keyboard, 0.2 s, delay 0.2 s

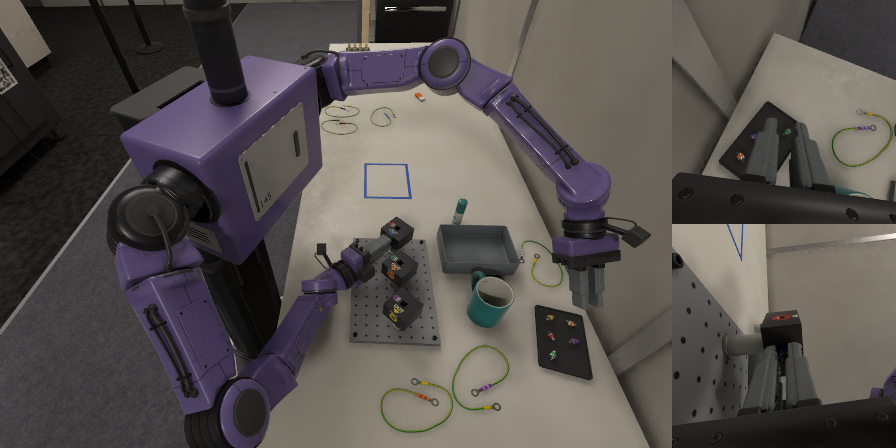R 98 674 557, 75 0 66, -5 -100 6, 11. L 450 589 340, 10 76 -64, -99 1 -16, 17. Base. Camera 756, -2 73 68, 100 3 0

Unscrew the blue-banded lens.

R> x3
